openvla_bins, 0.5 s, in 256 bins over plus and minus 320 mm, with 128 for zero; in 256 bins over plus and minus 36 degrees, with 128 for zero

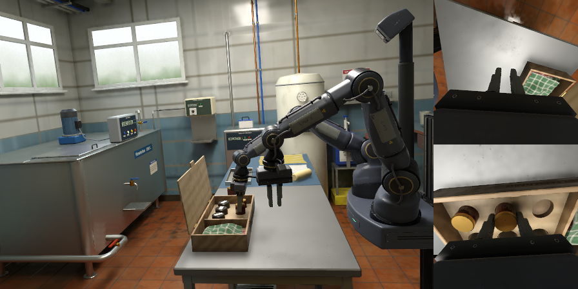R 105 281 1576, -2 99 16, -15 16 -98, 43. L 194 193 1169, 8 97 25, -100 9 -3, 18. Base. Camera 1433, -8 -99 -15

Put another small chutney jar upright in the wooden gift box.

128 131 129 128 128 128 116 128 128 128 128 128 128 41 128 128 128
